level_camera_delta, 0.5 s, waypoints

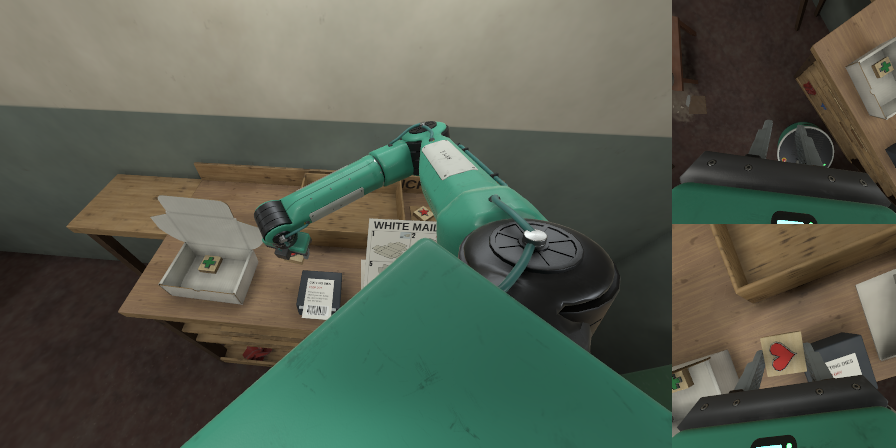R -115 614 401, 7 96 26, 97 0 -26, 55. L -546 444 39, -13 98 16, 76 0 64, 34. Base. Head -41 50. Camera 746, 0 77 64, 100 0 0

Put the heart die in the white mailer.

R353514493499487500493 L499500500500500500500 B500500500 E501500
